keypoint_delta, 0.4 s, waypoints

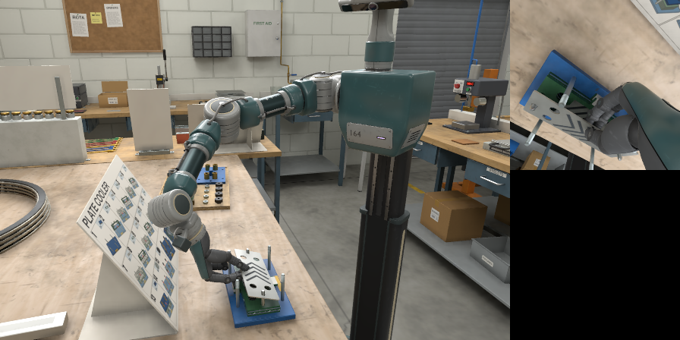R -30 481 713, 92 33 21, -33 94 -4, 0, tips 15 42 124, 25 54 125, 7 54 125, -10 43 56, -22 42 51. Base. Camera 545, 0 32 95, 100 0 0

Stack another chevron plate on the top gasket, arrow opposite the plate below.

R490497498500500500500500500t500499500i500501500m500501500r500500500l500500500 B500500500
